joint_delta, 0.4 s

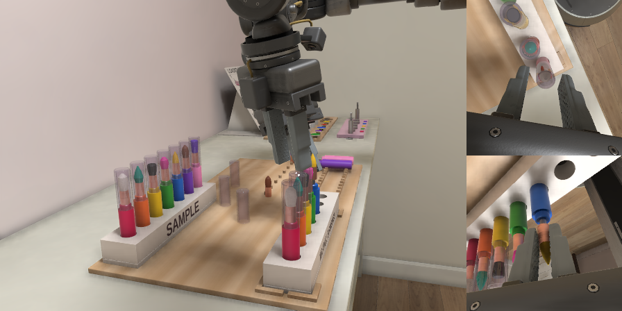R joints 89 16 -101 99 -63 21 35, 424 -31 127, -37 30 -88, -64 -77 1, 13. L joints 113 20 -122 113 -52 20 42, 447 128 185, -16 -13 -98, -65 76 0, 33. Torso joints 779. Base. Camera 424 650 315, 18 -95 -24, -98 -18 -4

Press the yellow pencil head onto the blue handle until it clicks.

R479495487479509487479487 L499499499494500503495500 B500500500
